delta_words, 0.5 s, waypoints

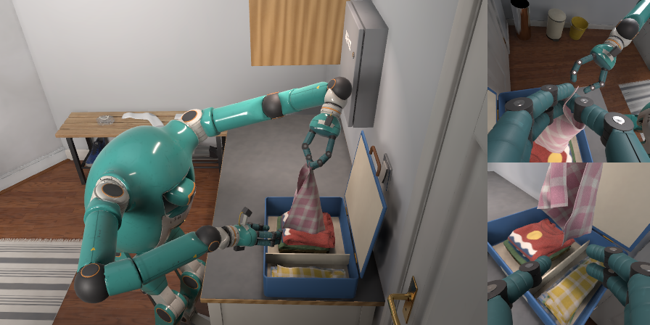R 41 945 926, 75 43 50, 63 -22 -75, 38, tips 0 -28 145, 12 27 147, -12 27 146. L 165 753 1010, -39 68 -62, -92 -22 33, 0, tips 0 4 146, 12 -2 146, -12 -7 148. Base. Camera 1187, -3 59 80, 100 4 0

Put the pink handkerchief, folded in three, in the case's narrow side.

R left 6 up 5 away 3 tipnear 28 ccw 9 tipright 16 open 1t500500500i500500500m500500500 L right 0 open 1t500482490i500511495m500516493 B500500500
